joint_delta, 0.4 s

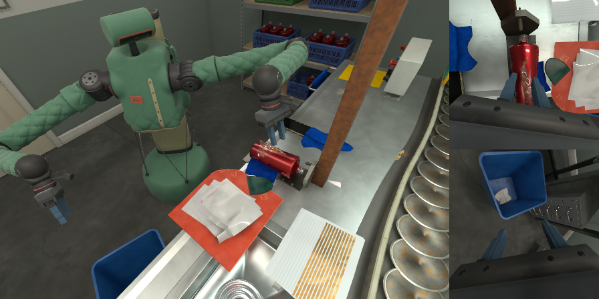R joints 61 58 -55 124 -114 77 -59, 730 -235 740, 48 26 -84, 74 39 54, 70. L joints -25 102 43 116 -91 94 62, 638 560 925, 26 20 -95, 50 -87 -5, 30. Torso joints 365. Camera 1176 352 1441, -71 3 -71, 10 99 -6

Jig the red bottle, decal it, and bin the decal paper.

R501500500500501501500500 L508501498530485516623500
